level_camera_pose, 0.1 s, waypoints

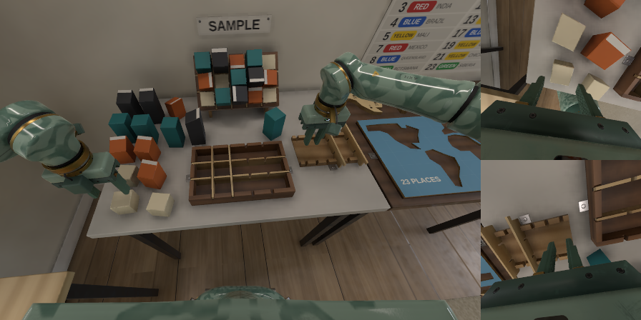R 217 444 383, 0 100 0, -100 0 -9, 21. L -318 427 206, -1 100 0, 99 1 14, 62. Base. Camera 527, 0 82 57, 100 0 0
R554611346500600500400500491021 L421607302499600500599501514062 B500500500

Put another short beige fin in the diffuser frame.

R568613351500600500400500491021
